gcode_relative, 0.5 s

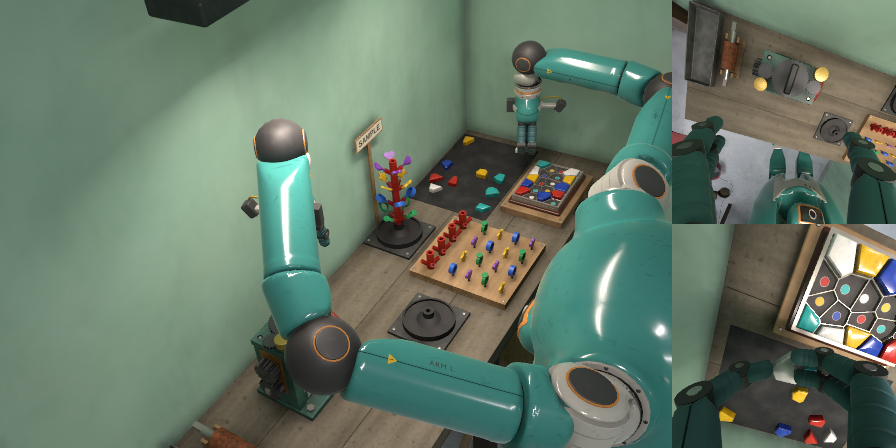R 272 -658 68, -1 -1 -100, -15 99 -1, 18, tips 0 -19 130, 12 14 131, -12 17 131. L 501 79 307, 0 0 -100, 0 -100 0, 126, tips 0 75 145, 12 -74 147, -12 -74 147. Base. Camera 78 821 1080, 34 -70 -63, -93 -34 -13

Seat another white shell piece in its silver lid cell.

T1 G91 G1 X-38.0 Y49.5 Z0.6 A2.2 B-2.8 C58.0 S3.3
